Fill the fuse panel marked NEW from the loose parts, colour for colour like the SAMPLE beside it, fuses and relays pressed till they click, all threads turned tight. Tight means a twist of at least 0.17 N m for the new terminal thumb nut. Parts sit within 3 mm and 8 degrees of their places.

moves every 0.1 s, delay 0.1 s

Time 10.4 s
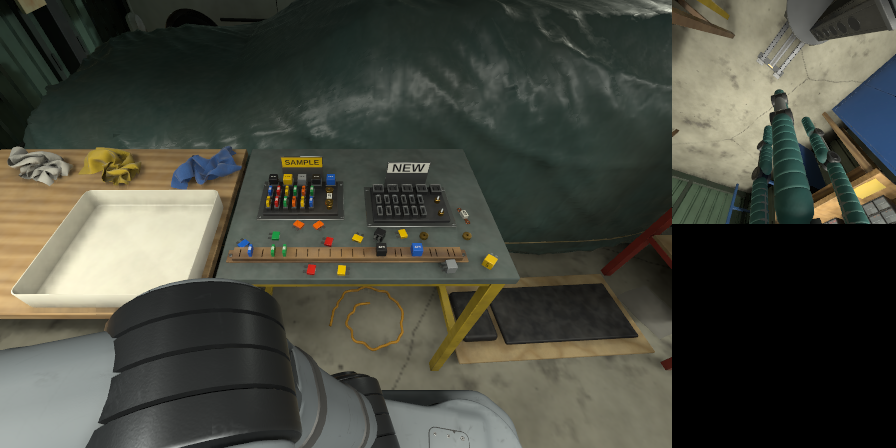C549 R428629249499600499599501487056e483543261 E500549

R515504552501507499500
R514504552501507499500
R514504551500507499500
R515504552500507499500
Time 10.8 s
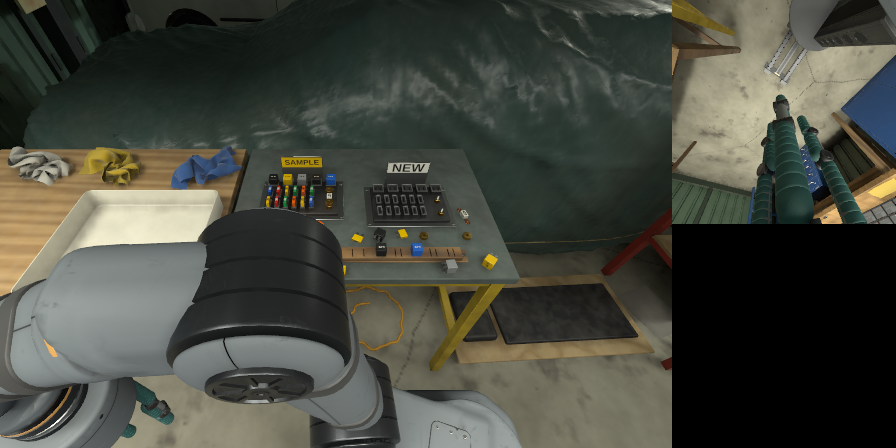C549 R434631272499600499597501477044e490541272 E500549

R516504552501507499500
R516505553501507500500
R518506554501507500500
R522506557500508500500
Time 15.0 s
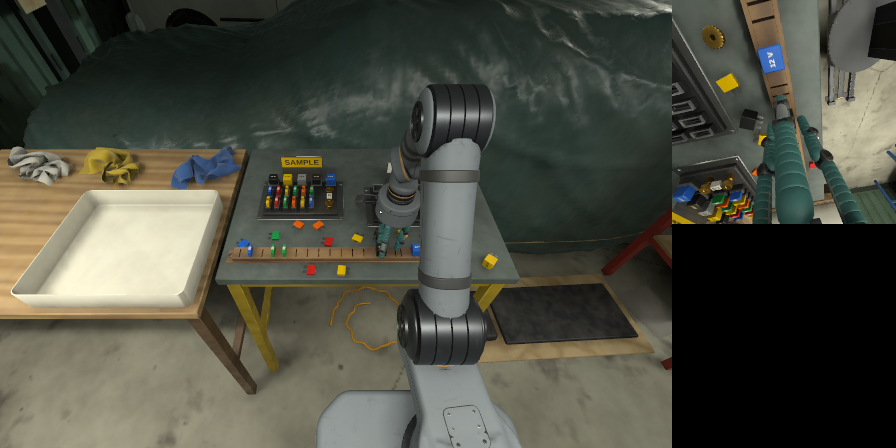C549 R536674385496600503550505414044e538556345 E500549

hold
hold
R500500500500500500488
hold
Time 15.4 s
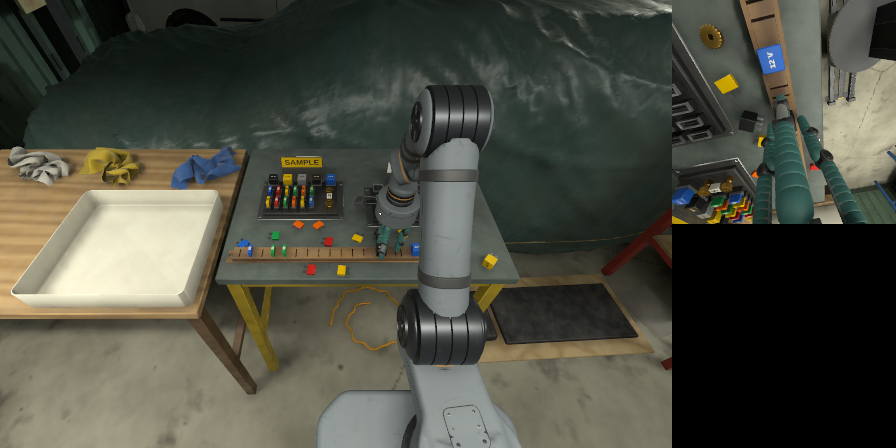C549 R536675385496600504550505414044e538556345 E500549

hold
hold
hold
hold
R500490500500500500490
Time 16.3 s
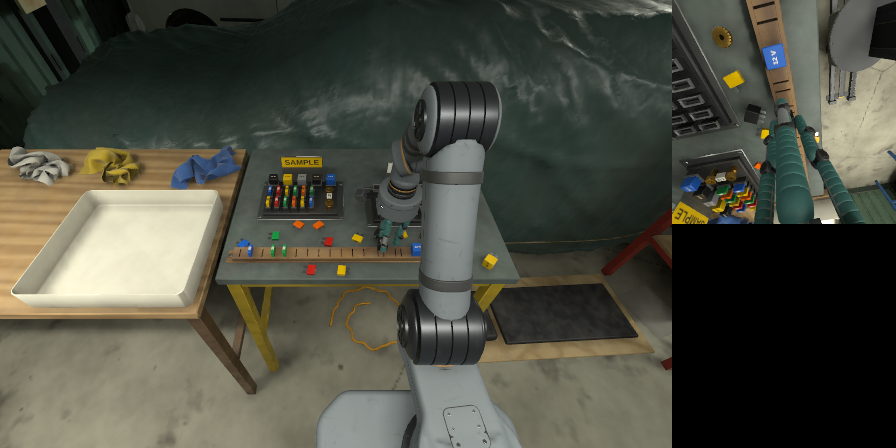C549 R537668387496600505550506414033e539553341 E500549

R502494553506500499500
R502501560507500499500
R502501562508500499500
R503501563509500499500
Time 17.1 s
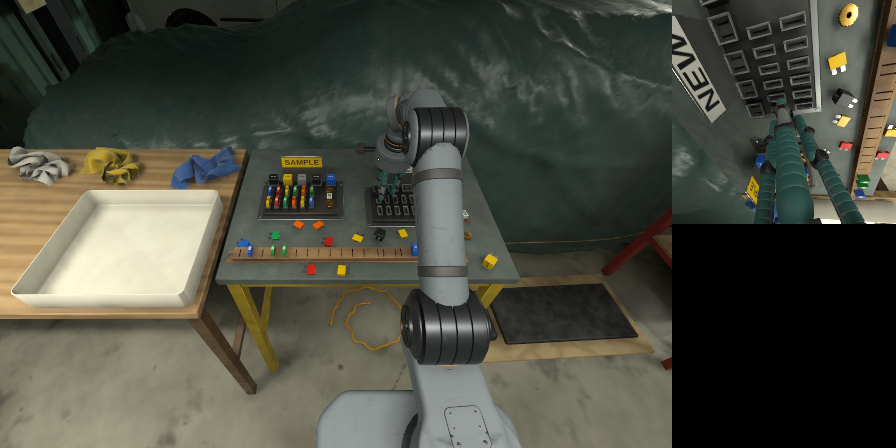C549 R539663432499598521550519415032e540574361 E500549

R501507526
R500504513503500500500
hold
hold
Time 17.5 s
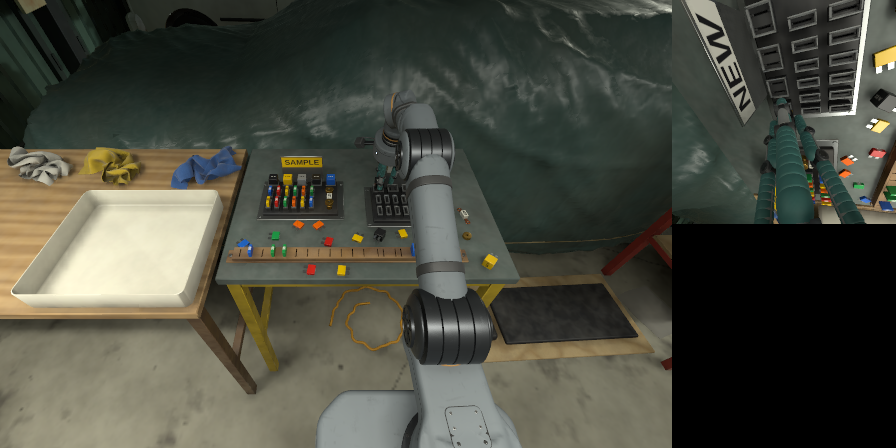C549 R540666444500596527550523417032e540585366 E500549

hold
hold
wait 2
R500500500
R501501501500502500500
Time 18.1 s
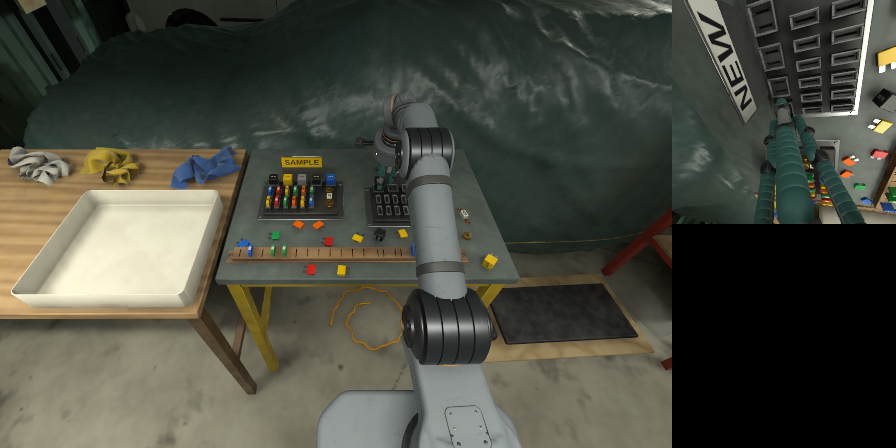C549 R540666445500596528550524417032e540585366 E500549

R501502501500503499500
R500503501
R499503501
R500503501
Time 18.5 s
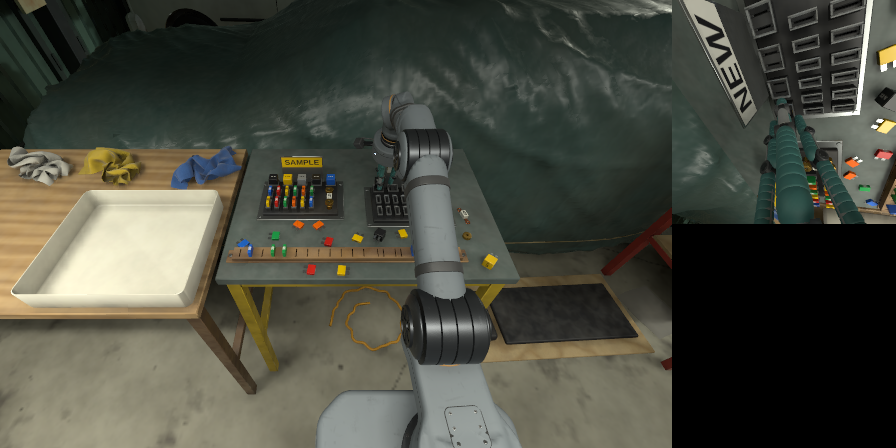C549 R540667445501596528548524416032e539585367 E500549

R501503501
R501503501
hold
hold
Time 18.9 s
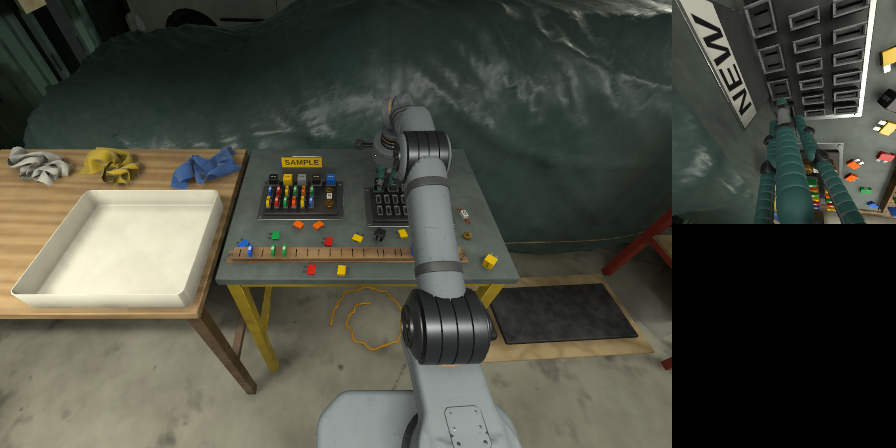C549 R540668445501596528548524416032e539587367 E500549

R498500500
R499501499
R501502499
R501502499
R500502499
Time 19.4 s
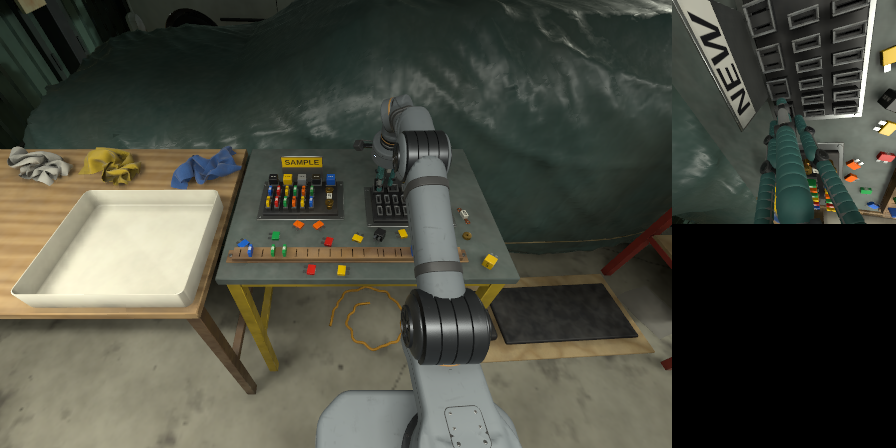C549 R540669445501596528548524416032e539586367 E500549

R500503499
R500504498499500500500
R500505497
R500506496
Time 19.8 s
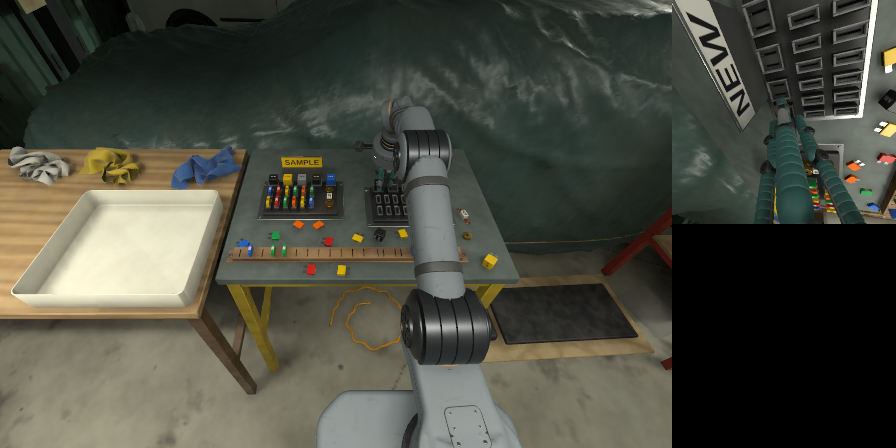C549 R540669445501596529548524416032e539586367 E500549

R500506496
R500499500500500500500
hold
hold
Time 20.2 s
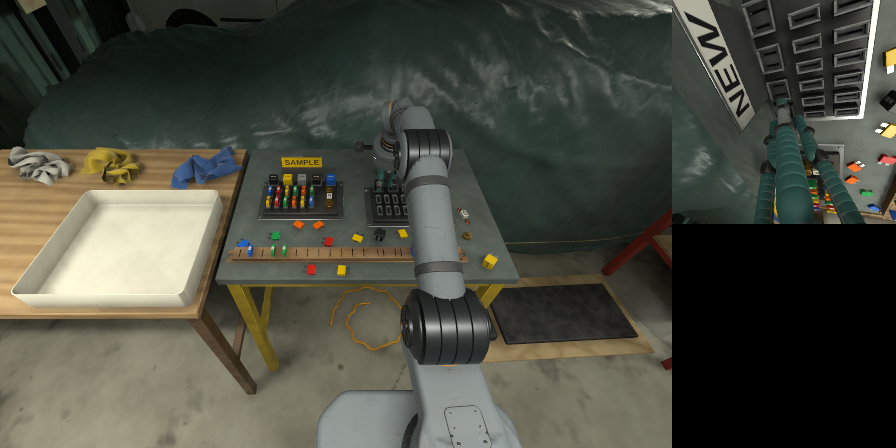C549 R540669445501596529548525416032e539585367 E500549

hold
R500500500
hold
R500500500500500500510
R500500500500500500508
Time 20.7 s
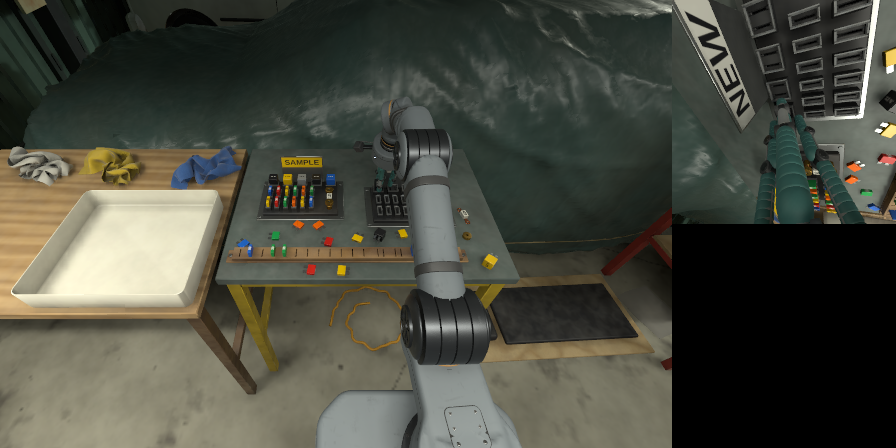C549 R540669445501596529548525416032e539586367 E500549

hold
hold
hold
R500500502
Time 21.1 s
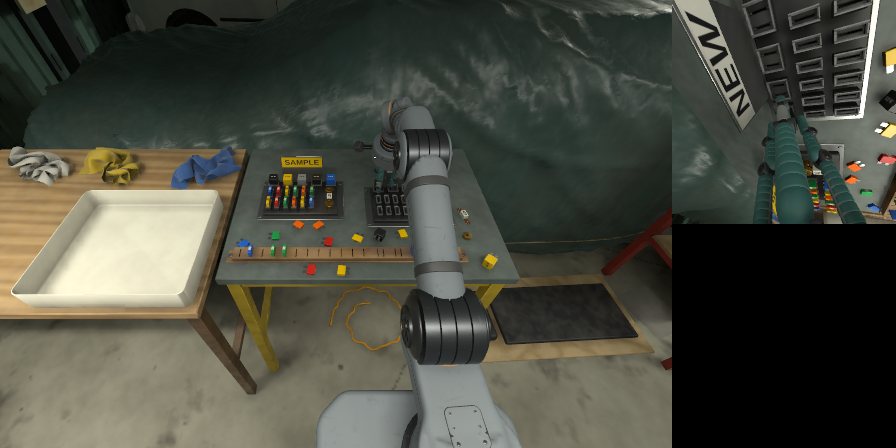C549 R540669445501596529548525416041e539586367 E500549

R500500504
R500500504
R500499503
R500496500
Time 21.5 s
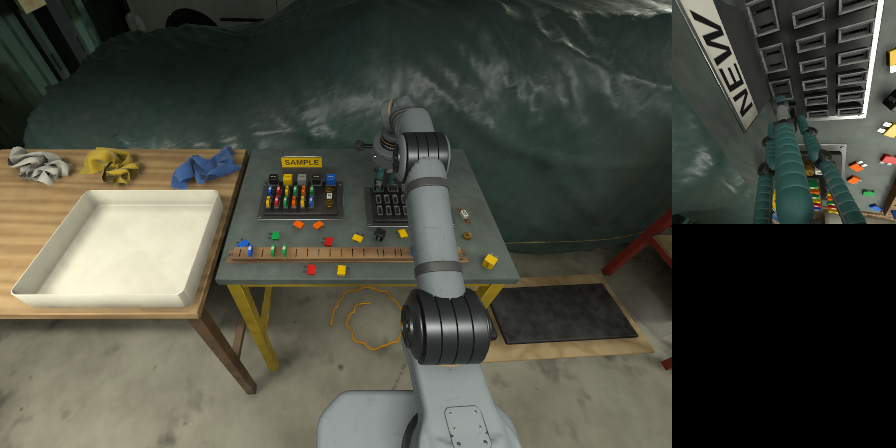C549 R540669446501596529548525416041e539588367 E500549

R500492498
R500487496
R499484495500500500460
R499486496
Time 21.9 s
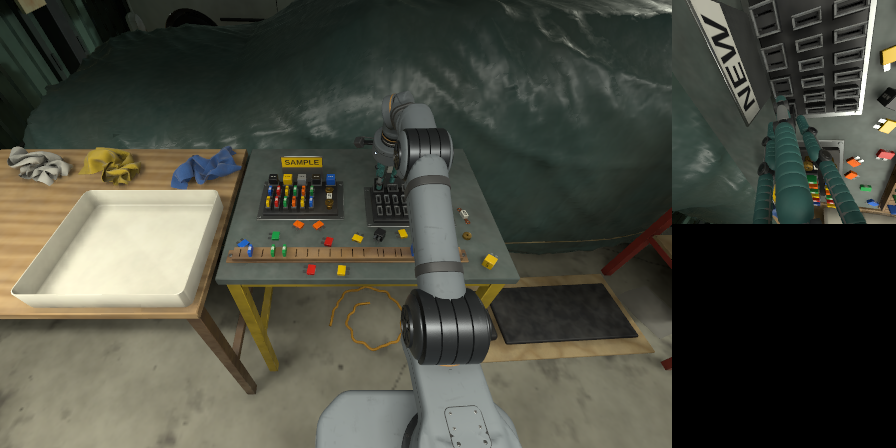C549 R540665446501596529548525416040e539585366 E500549

R500491498
R499497502500500500500
R498501506502500500500
R497504508503500500500
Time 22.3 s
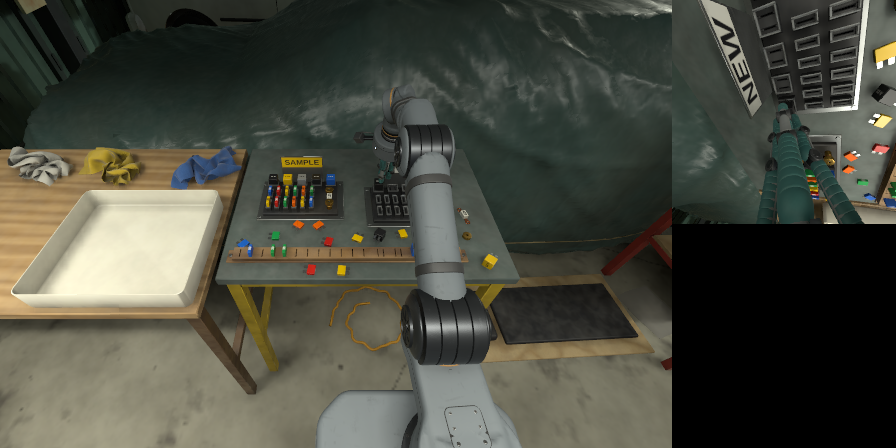C549 R539662445501596529548525416012e539583365 E500549

R497504509503499501500
R497503509503499501500
R498503507
hold
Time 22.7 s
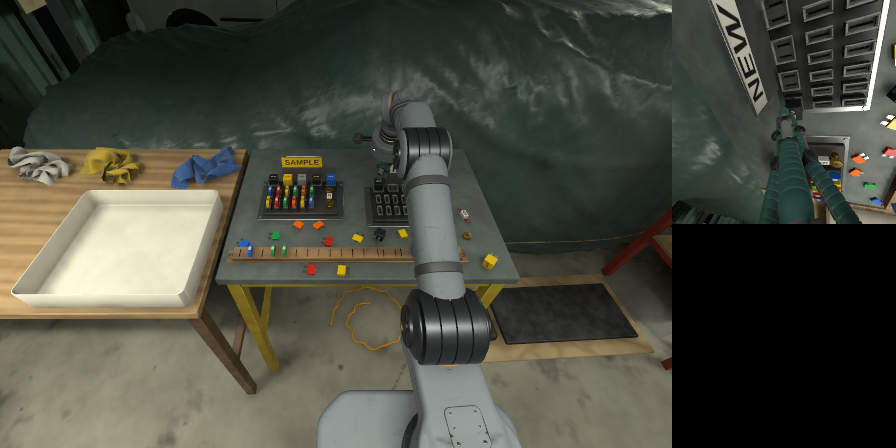C549 R538663449500594533549529418002e539584366 E500549

hold
hold
hold
R500501500
R500503500
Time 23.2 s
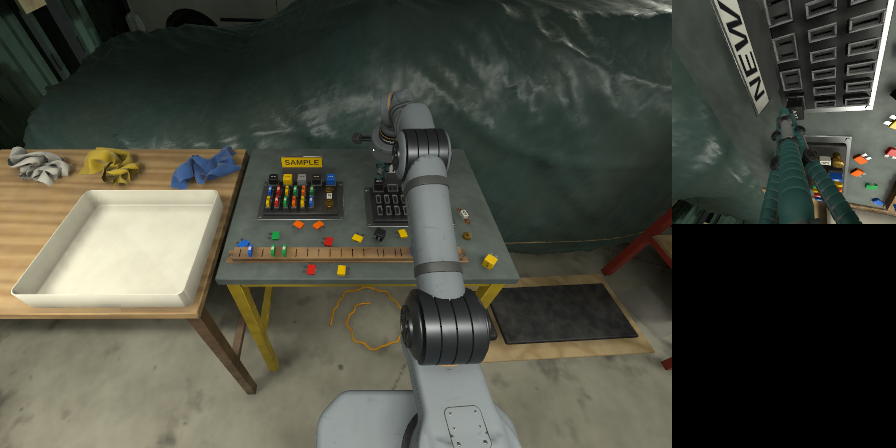C549 R538664450500594534549529418002e538585366 E500549

R500505500
R500506500
R500506500
R500507500
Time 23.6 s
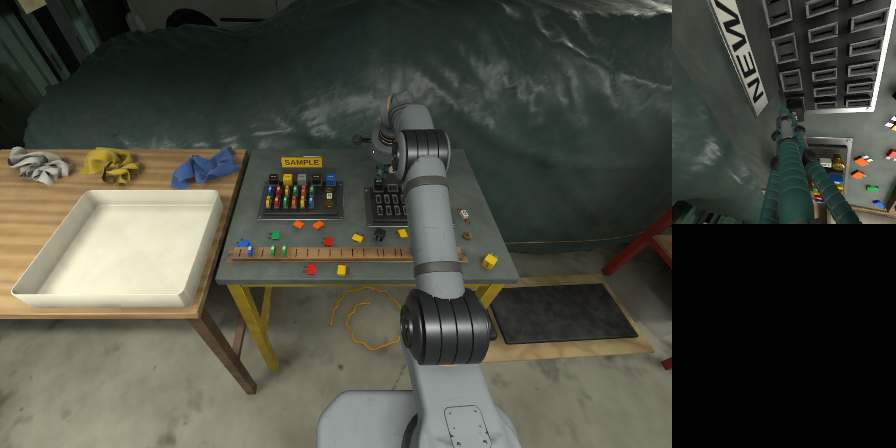C549 R538665450500594534549530418002e538586367 E500549

R500509500
R500509500
R500510500
R499512499
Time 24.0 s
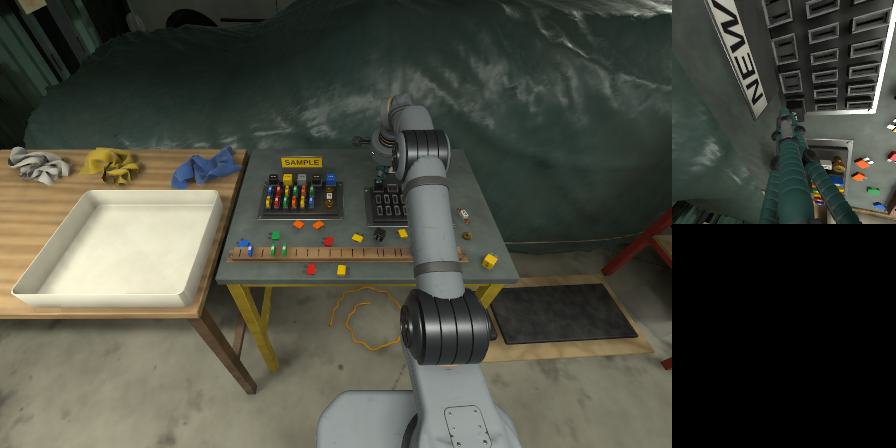C549 R538666450500594535549530418002e538586367 E500549

R499514499
R499516499
R499517498
R499519498
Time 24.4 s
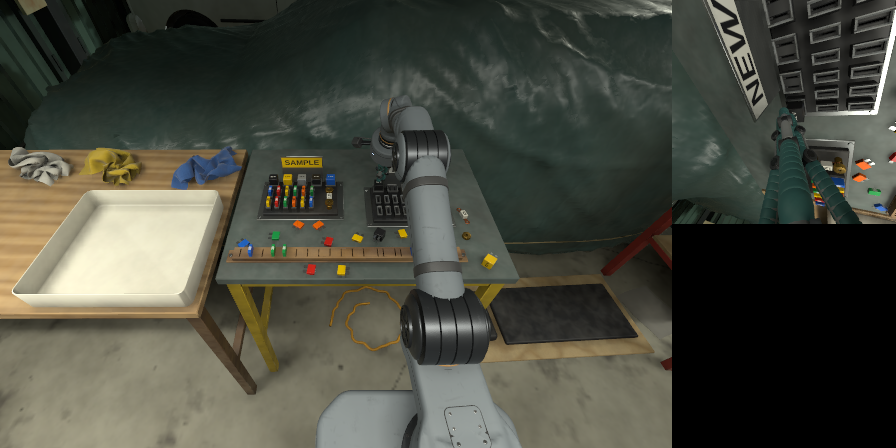C549 R538667451500594535549531418002e538587368 E500549

R499518498
R499520496
R500502502500500500500
R500502502499500500500
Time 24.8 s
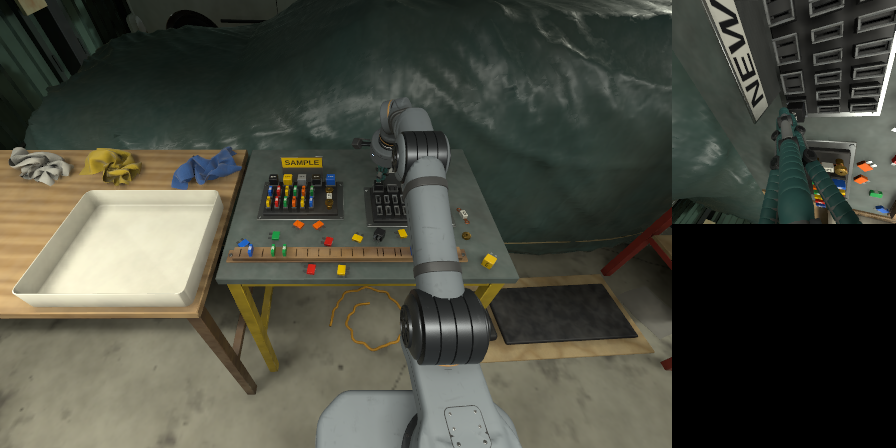C548 R538667452500593536549532419002e539587368 E500549

hold
hold
hold
hold
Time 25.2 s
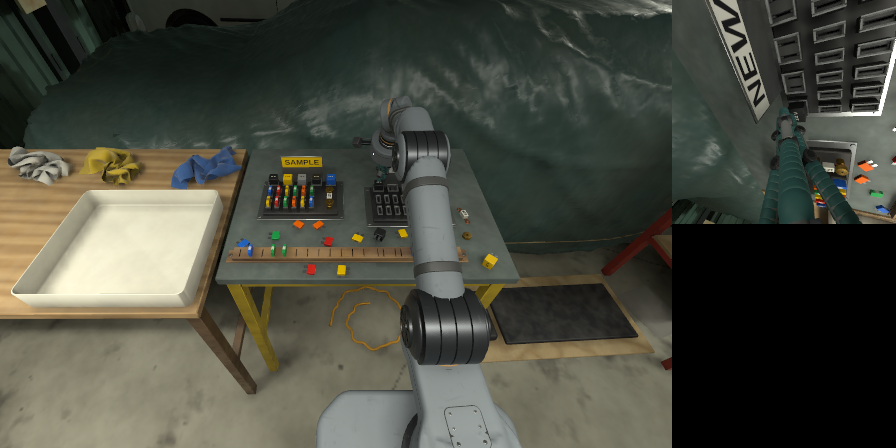C549 R538667451500593536549531419002e539587367 E500549

R497498495499500500510
R493495490499500500506
R482493484498500500500
R471493477497500500500
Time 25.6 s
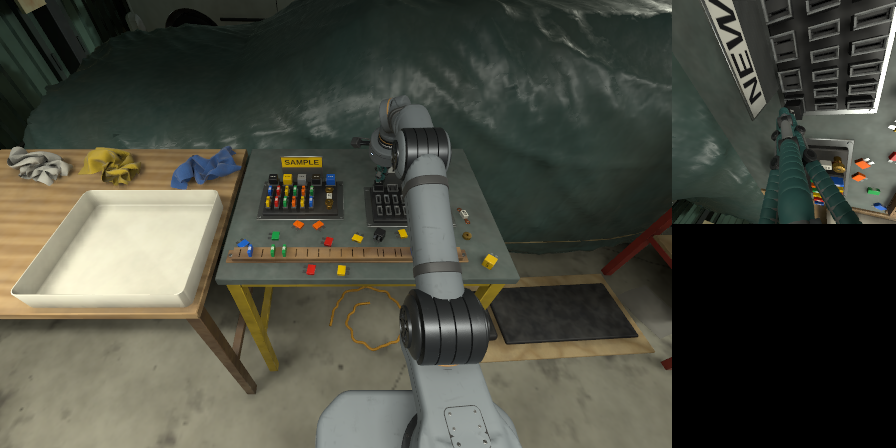C549 R537666449500594535549531419002e538584366 E500549

R459496471496500499500
R454499467494500499537
R451500465494500500500
R452500465494500500500
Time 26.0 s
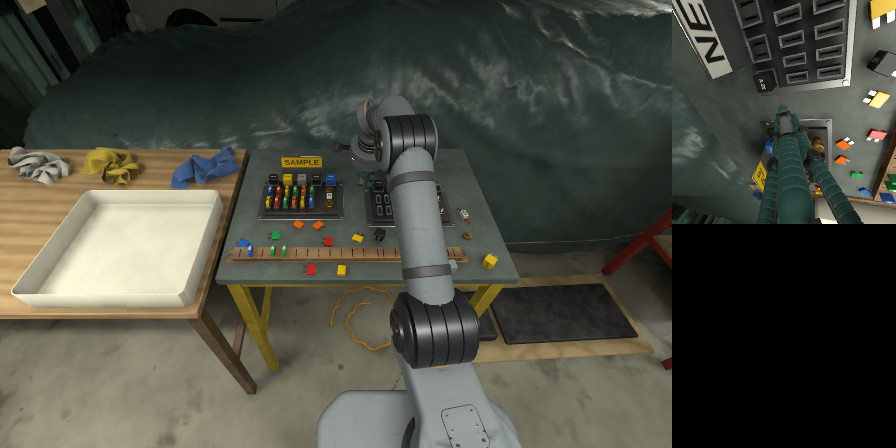C549 R521664438500595530549526417013e528575360 E500549

R452499465494500500500
R452500465493500500500
R451500465493500500500
R451500465494500500500
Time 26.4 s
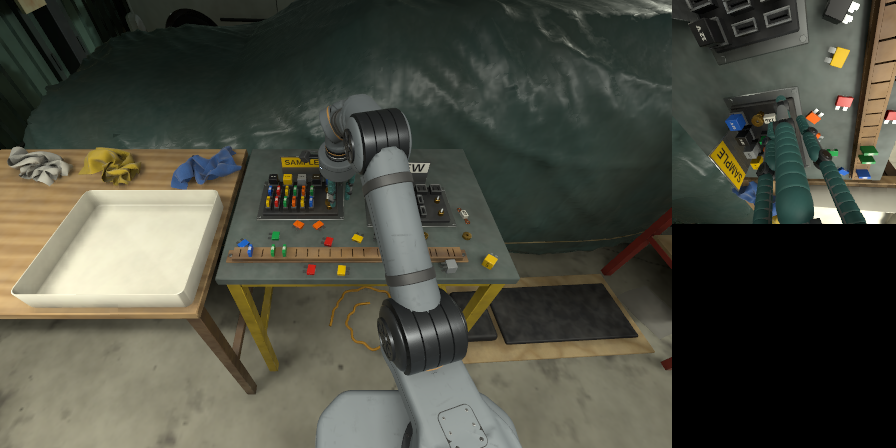C549 R500664423499598522549520415044e515570354 E500549

R452500466494500500500
R452500466494499500500
R452500466494499500500
R451500466494500500500
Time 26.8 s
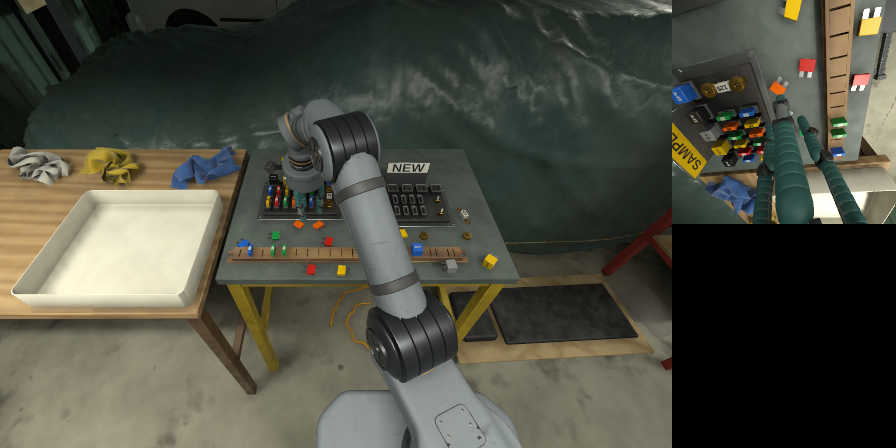C549 R479664408499599514550512414044e502569349 E500549

R451500465494500500500
R452501466494500500500
R455504469495500500500
R460508472495500500500
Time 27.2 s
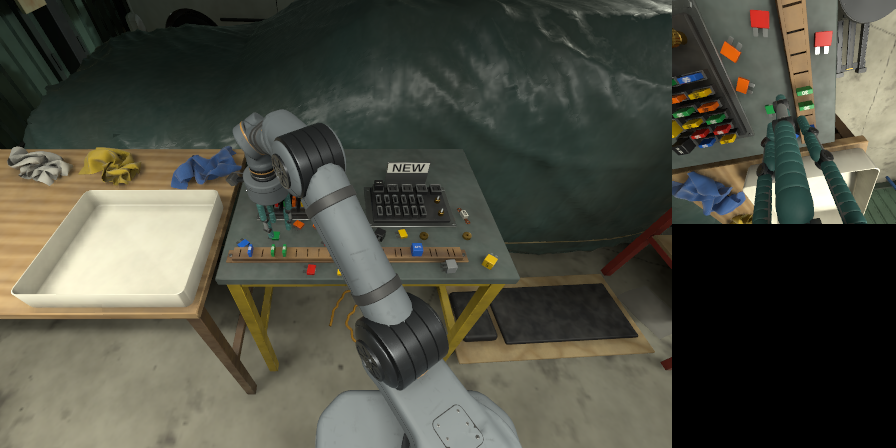C549 R458664394499600505550505413044e489571344 E500549

R472509480
R484508489498499500500
R493505495
hold
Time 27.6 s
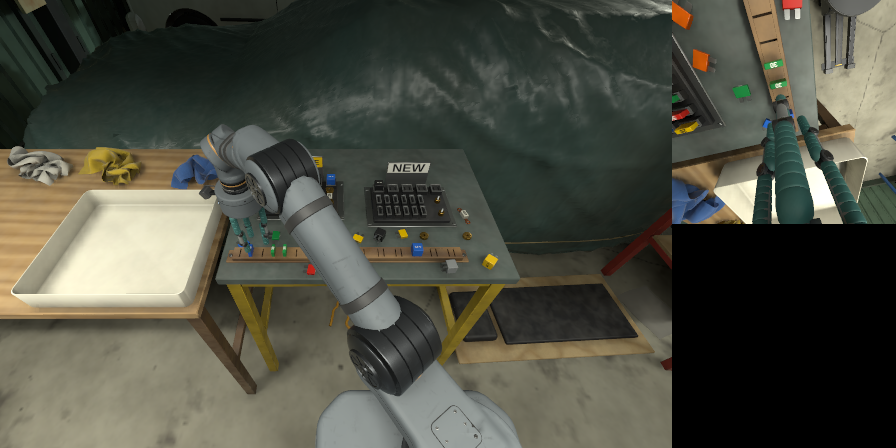C549 R445667385500600500550500413044e480576341 E500549

R500500500500500501500
hold
hold
hold
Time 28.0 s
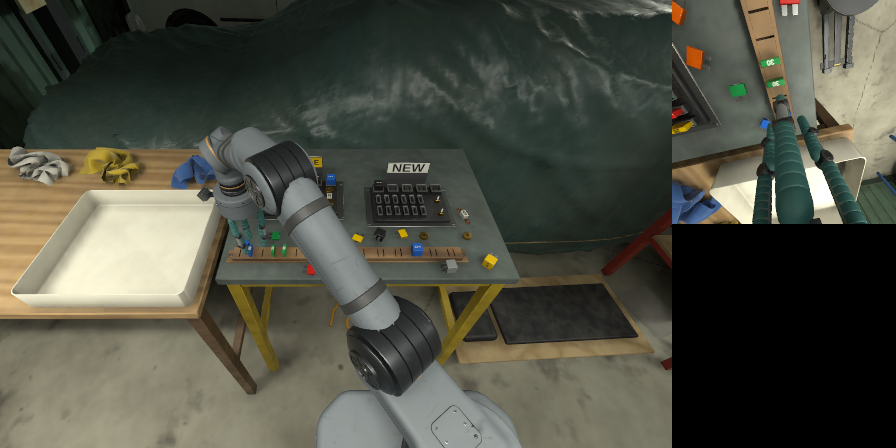C549 R444668384499600500550500414044e480576341 E500549

R499503501
R499506502501501500500
R498511502
R499513502
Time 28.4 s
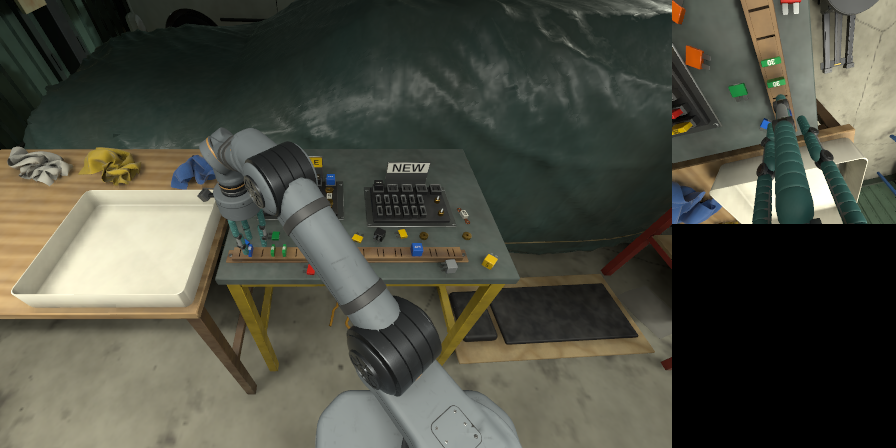C549 R444669385499600500550501413044e480577341 E500549

R499512501501500500500
R500508501
R500505499
R500503500
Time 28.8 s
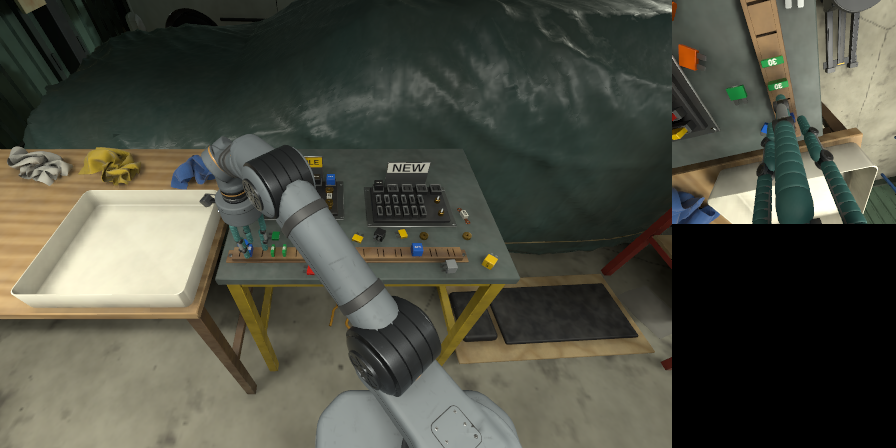C549 R444674385500600501549501413044e479579342 E500549

hold
hold
R500500500500500500489
hold
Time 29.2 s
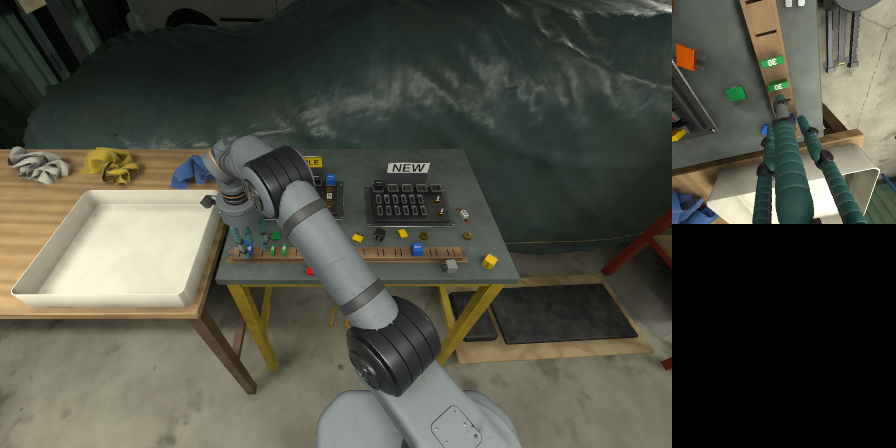C549 R444675385499600501549501413044e479579342 E500549

hold
hold
hold
hold
R500492500500500500490
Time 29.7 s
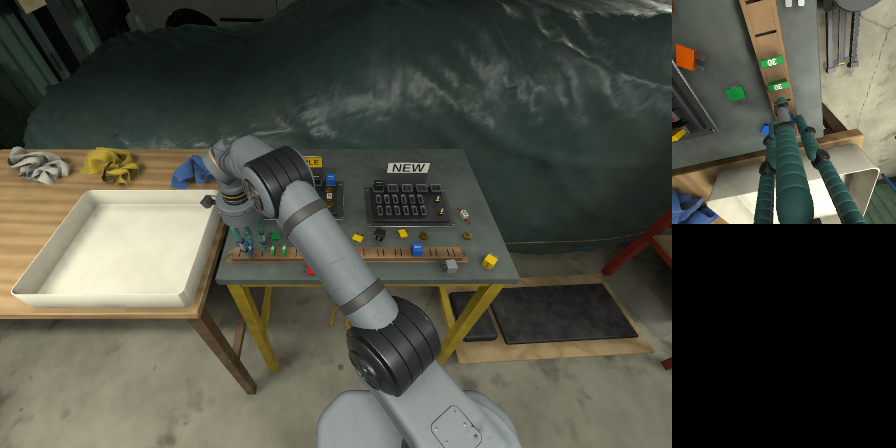C549 R444675385499600501549501413035e479579342 E500549

R501482501500500500490
R508472504500500500490
R518469509
R531479516500500500500
